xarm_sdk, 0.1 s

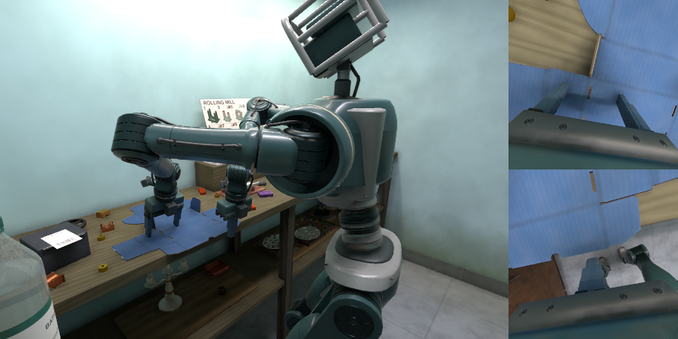R 330 41 8, 16 -2 -99, -27 -96 -3, 0. L 537 129 17, 26 -7 -96, -26 -97 0, 89. Base. Camera -116 735 449, 45 -85 -27, -89 -46 0
right.set_servo_cartesian([330.1, 41.0, 8.2, -178.5, -9.2, -15.9])
right.set_gripper_position(0)
left.set_servo_cartesian([536.9, 129.0, 16.9, -180.0, -15.9, -15.0])
left.set_gripper_position(690)
base.move(0.0, 0.0, 0.0)

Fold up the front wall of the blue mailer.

right.set_servo_cartesian([331.4, 41.1, -1.1, -178.8, -9.8, -16.0])
left.set_servo_cartesian([537.0, 128.9, 7.1, -179.9, -15.6, -15.0])
left.set_gripper_position(692)
base.move(-0.1, 0.2, 0.0)
